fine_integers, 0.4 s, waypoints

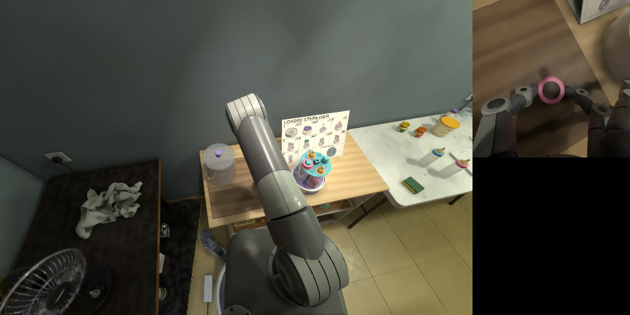R 527 -15 35, 41 -17 -89, -29 -96 4, 48, tips 0 -37 176, 30 124 157, 0 34 178, -30 122 160. Camera 12 158 1035, 57 1 -82, 1 -100 0
52657,-1545,3456,29250,-4185,6765,4791,0,-3673,17602,3034,12396,15745,0,3447,17809,-3034,12174,15965

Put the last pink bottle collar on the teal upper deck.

52668,-1533,4413,29252,-4186,6765,3101,0,-2242,17186,3034,11085,16791,0,1216,17150,-3034,10994,16886
